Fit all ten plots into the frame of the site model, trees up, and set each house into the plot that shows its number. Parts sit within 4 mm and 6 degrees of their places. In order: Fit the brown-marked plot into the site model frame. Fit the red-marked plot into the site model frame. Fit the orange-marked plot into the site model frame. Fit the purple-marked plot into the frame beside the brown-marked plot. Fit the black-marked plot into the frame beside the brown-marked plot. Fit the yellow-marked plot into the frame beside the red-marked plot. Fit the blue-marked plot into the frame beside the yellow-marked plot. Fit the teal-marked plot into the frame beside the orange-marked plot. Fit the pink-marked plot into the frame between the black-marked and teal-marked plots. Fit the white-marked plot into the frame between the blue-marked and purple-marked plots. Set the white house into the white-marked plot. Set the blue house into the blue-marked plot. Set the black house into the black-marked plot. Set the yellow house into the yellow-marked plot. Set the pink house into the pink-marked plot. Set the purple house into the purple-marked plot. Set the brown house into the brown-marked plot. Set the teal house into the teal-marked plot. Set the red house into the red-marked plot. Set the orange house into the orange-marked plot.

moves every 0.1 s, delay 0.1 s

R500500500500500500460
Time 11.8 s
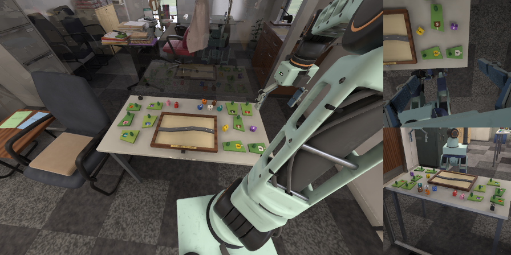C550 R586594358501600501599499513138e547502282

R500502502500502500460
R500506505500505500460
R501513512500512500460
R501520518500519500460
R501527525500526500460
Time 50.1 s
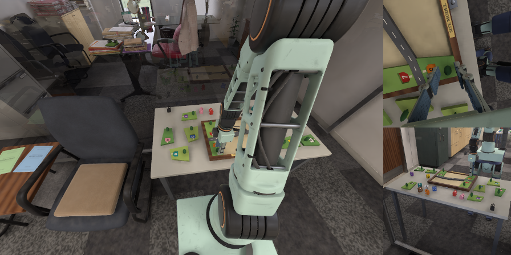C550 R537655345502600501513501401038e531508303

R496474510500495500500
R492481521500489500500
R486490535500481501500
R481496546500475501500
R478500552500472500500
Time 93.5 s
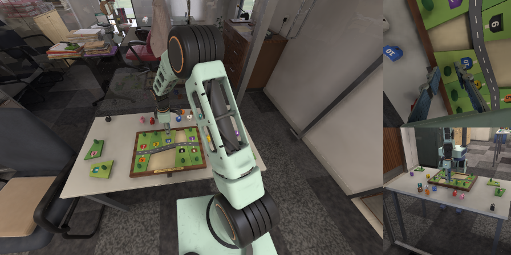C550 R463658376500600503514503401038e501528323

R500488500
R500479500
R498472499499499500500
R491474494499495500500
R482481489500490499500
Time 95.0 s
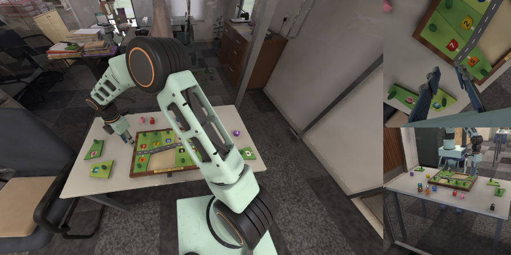C550 R413645345500600502590501456038e484530313

R451502470500473501500
R454503472500474500500e475524497
R462502477500478500500
R471502482500484501500
R481501488500490501500
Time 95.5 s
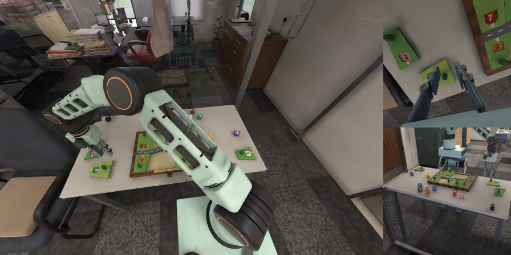C550 R389646330500600501600500502038e469542311

R488500492500494501500
R494500497500497501500
hold
hold
hold
R501503495
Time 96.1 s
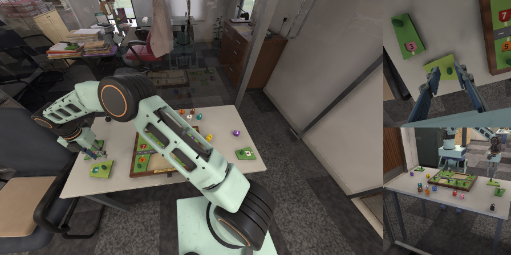C550 R385646327499600501599501510038e466545309

R501508490
R502516486
R502522485499500500500
R502524489
R500521496
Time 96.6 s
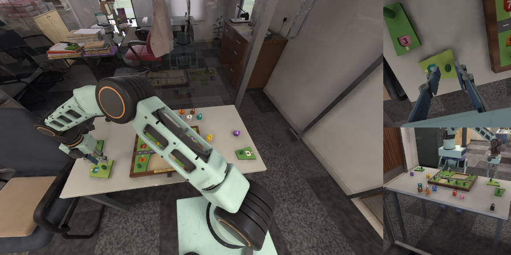C550 R385653321499600501599501510038e465546308

R500515499
R500509500
R500504500
hold
R500500500
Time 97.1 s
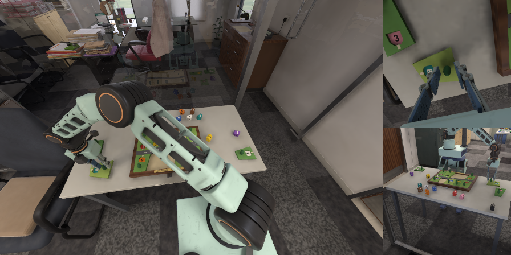C550 R385660320499600500599501510038e463549308

hold
R500500500500500500472
hold
hold
hold
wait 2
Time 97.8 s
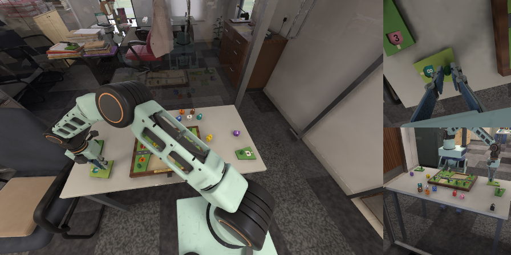C550 R385660320499600500599501510018e463549308

R500499500
R500494500
R500487501
R500475501
R502464500500501500500
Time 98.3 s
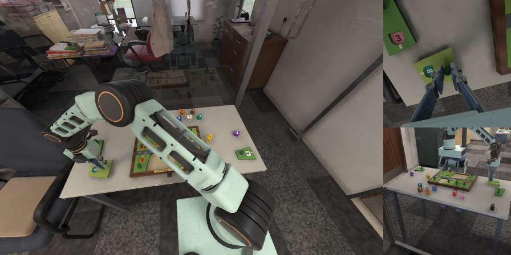C550 R385657320499600500599501510017e464547308

R509460500500506500500
R520464501500513500500
R536474502500523500500e530464496
R548485502500531500500e534462494
R554494501500535499500e533465489
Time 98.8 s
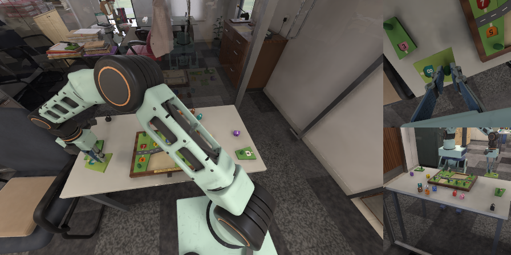C550 R395639321498600501599502490017e474532305

R555498501500536499500
R556500502501536500500
R555500502502536500500
R555500501503536501500
R554500501504536501500
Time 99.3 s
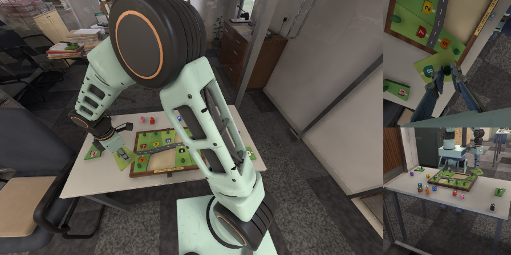C550 R422638322497600503575504434017e492514296

R552503501503534501500
R547508501503531502500
R534517501503522502500
R520524500502513501500
R508521501501506500500
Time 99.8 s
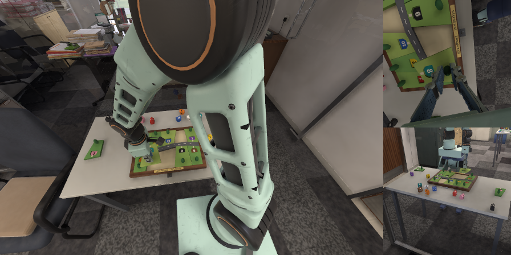C550 R450642323497599511519512403017e502506286

R502514500501502500500
R500506500
hold
hold
R500507500
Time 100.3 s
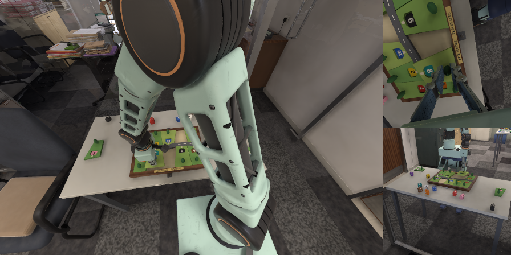C550 R453649323497599513513513402017e498508287

R500513500500500499500
R500513500
R500510500
R500507499
R500504498
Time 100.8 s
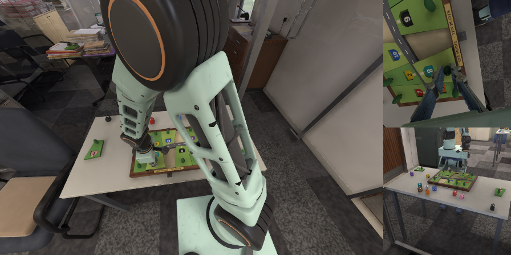C550 R453654323498599513513513402017e494510290

R499501498
R499500497
R499501498498500500500
R499501500496500499500
R499502501494500499500
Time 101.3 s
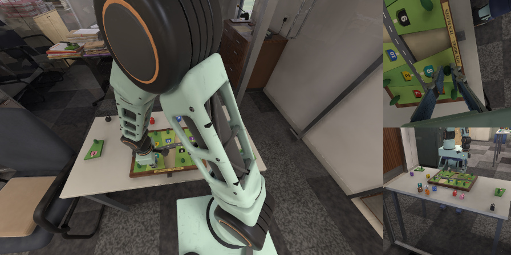C550 R452655322498599512514512402017e493511290

R499502501494500499500
R499503501495500500500
R499504500496500500500
R499505500
R499506500
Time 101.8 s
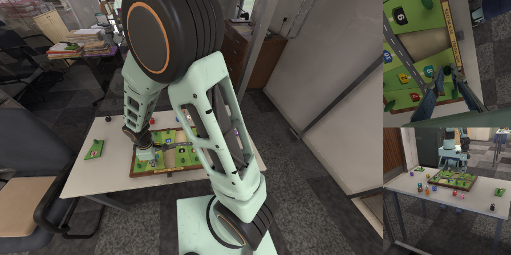C550 R452656323499600502514502401017e494513297

R499504500
hold
hold
R500501500500500500520
hold
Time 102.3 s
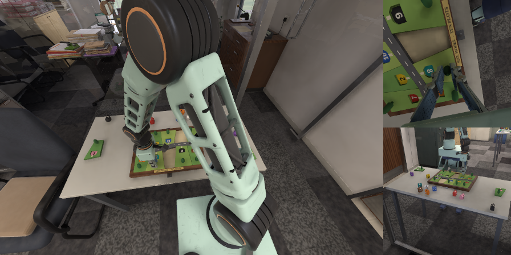C550 R451657323499600502514502401017e493514298

hold
hold
hold
hold
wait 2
R500494500
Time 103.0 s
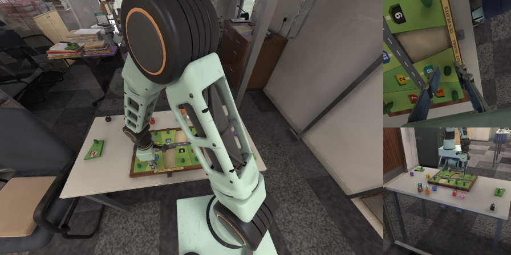C550 R452658323499600502514502401038e493514298

R500488500499499500500
R500481500
R500477500500498500500
R499479499
R500487500
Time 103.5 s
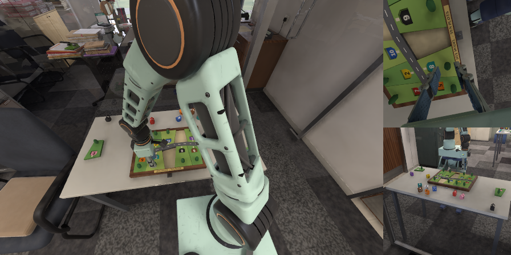C550 R451649323499600501516502401038e498511295

R500495501
hold
R500500500
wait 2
B500502500
B500505500
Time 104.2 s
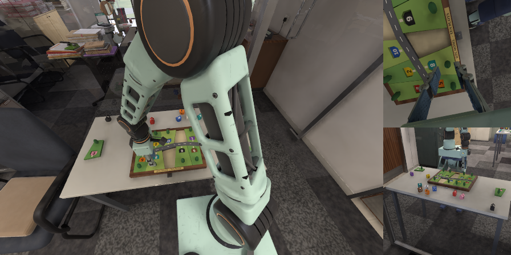C550 R452646323499600501516501401038e500509293

B501508500
B502511500
B502514500
B502517500
B502519500
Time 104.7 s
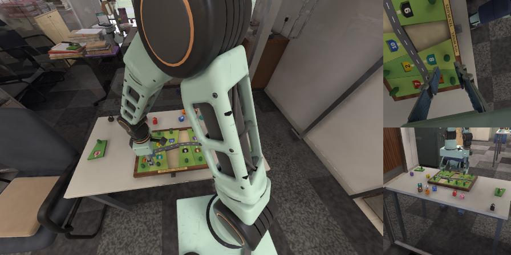C550 R452646323499600501516501401038e501509293

B502522500
B502525500
B503527500
B503529500
B504531500
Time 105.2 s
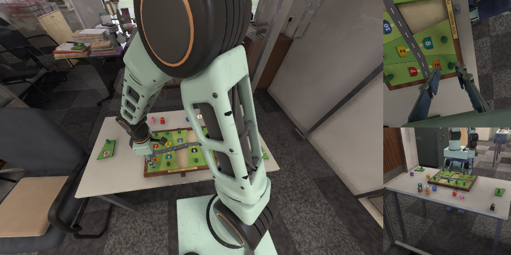C550 R452646323499600501516501401038e502509293

B504533500
B504535500
B504536500
B504537500
B504538500
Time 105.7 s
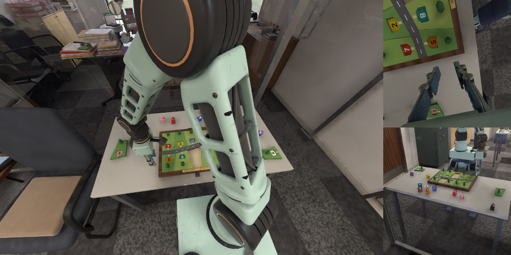C550 R452646323499600501516501401038e500509293

B504538500
B504539500
B504539500
B504539500
B504538500
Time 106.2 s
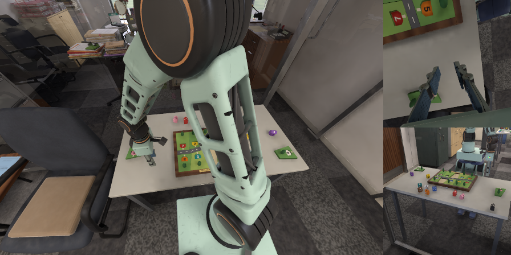C550 R452646323499600501516501401038e502509293

B504537500
B504536500
B504535500
B504534500
B504532500
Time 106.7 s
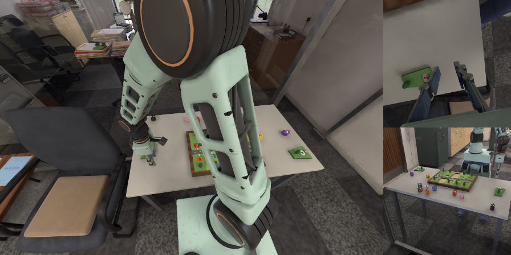C550 R452646323499600501516501401038e502509293

B503530500
B503527500
B503525500
B503523500
B502520500
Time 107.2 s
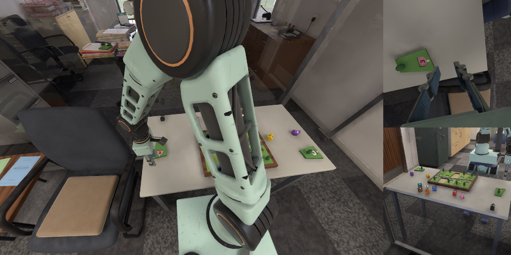C550 R452646323499600501516501401038e501509293

B502517500
B501515500
B501512500
B501508500
B501505500
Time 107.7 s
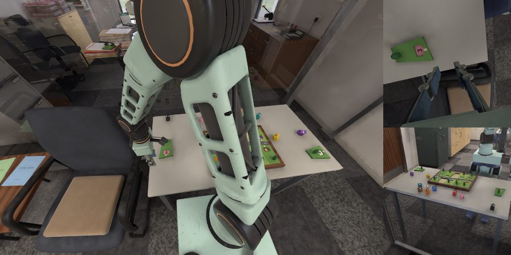C550 R452646323499600501516501401038e500509293

hold
hold
hold
R502500505
R505500511
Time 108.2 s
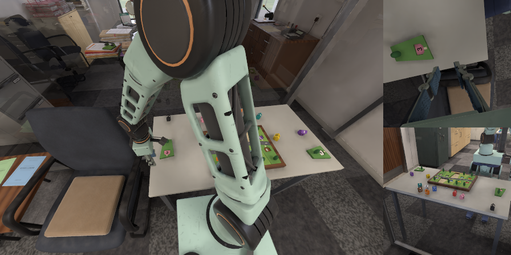C550 R452646323499600501516501401038e500509293

R510500520500501500500
R514500529500502500500
R519500539500503500500
R522500546500503500500
R523500547500503500500
